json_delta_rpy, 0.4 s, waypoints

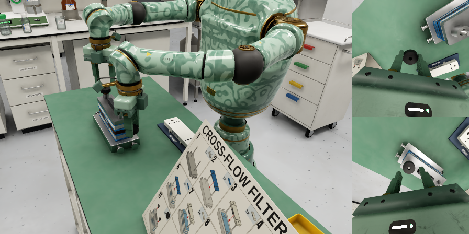R 569 -63 178, -1 1 -100, -73 69 1, 47. L 576 197 130, -1 1 -100, -70 -72 0, 34. Base. Camera 818 851 591, -44 -74 -52, -87 49 3

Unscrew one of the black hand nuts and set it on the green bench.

{"right": {"position": {"x": 0.3, "y": -0.1, "z": 0.1}, "rotation": {"roll": 0.0, "pitch": 0.0, "yaw": 0.1}}, "left": {"position": {"x": 0.4, "y": 8.0, "z": -54.4}, "rotation": {"roll": -0.3, "pitch": 0.3, "yaw": -39.0}, "grip": 0.22}, "base": {"forward": 0.1, "left": 0.1, "turn_left": 0.0}}
